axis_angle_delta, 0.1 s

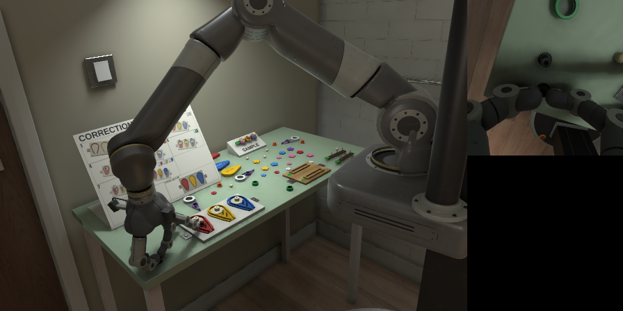R 457 406 12, 2 -9 -100, 26 -96 9, 3, tips 0 -16 158, 30 121 160, 0 11 160, -30 121 160. Base. Camera -177 801 569, 63 -67 -39, -75 -66 -7

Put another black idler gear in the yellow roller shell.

position: 0.0 0.0 0.1; gripper: 0.0; thumb: 0.0 0.3 -0.2; index: 0.0 -0.8 0.6; middle: 0.0 -0.4 -0.2; ring: 0.0 -0.8 0.6
base: 0.0 0.0 0.0
